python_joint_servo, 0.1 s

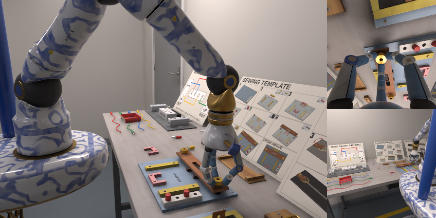R joints 50 41 31 102 -29 45 -143, 482 -215 49, 0 0 -100, -75 66 0, 22, tips 0 -20 146, 16 10 146, -16 9 146. Torso joints 535. Base. Camera 177 -697 360, 31 93 -22, 95 -32 0
arm.servo_j([0.871, 0.723, 0.540, 1.772, -0.507, 0.788, -2.492])
arm.gripper.move(0.022)
arm.move_thumb(0.000, -0.020, 0.146)
arm.move_index(0.016, 0.010, 0.146)
arm.move_middle(-0.016, 0.009, 0.146)
torso.move(0.535)
base.move(0.000, 0.000, 0.000)

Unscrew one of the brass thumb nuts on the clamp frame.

arm.servo_j([0.851, 0.717, 0.512, 1.771, -0.481, 0.782, -2.398])
arm.gripper.move(0.024)
arm.move_thumb(0.000, -0.021, 0.146)
arm.move_index(0.017, 0.011, 0.146)
arm.move_middle(-0.017, 0.009, 0.146)
